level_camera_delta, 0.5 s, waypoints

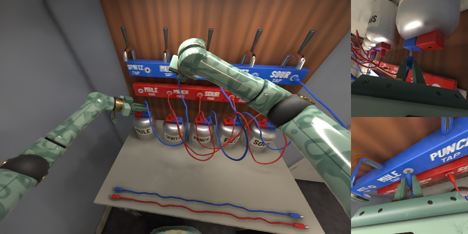R 24 226 516, -11 57 82, 93 34 -11, 15. L -168 402 489, 74 51 44, -51 -1 86, 15. Base. Camera 615, 0 69 72, 100 0 0

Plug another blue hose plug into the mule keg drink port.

R502499505502501500486 L498511501500500500485 B500500500
